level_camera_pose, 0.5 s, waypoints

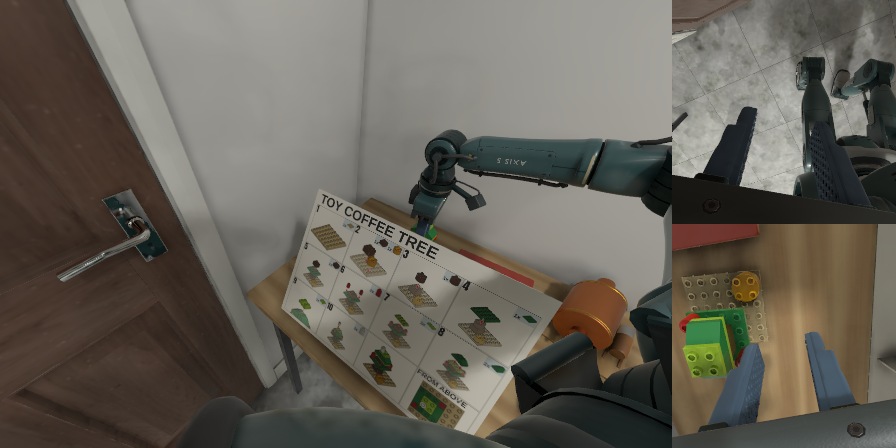R 207 414 454, 1 100 0, -55 1 -83, 33. L -355 77 37, 0 100 0, 97 0 23, 42. Base. Camera 554, 0 65 76, 100 0 0
R552603364501600500445501417033 L411519259500600500597500523042 B500500500

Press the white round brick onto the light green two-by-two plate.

B478503459
